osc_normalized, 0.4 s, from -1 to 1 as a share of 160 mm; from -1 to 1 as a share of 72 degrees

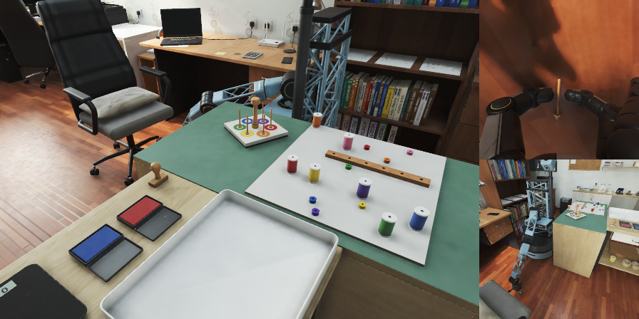R 802 141 11, -2 -3 -100, -43 -90 4, 17, tips 0 -21 157, 30 125 157, 0 19 160, -30 125 157. Base. Camera -587 1533 1390, 46 -69 -56, -84 -54 -2

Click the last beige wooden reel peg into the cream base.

[0.003, 0.002, -0.019, 0.000, 0.000, 0.000, 0.77, 0.000, 0.000, 0.000, 0.000, 0.000, 0.000, 0.000, 0.000, 0.000, 0.000, 0.000, 0.000, 0.000, 0.000, 0.000]
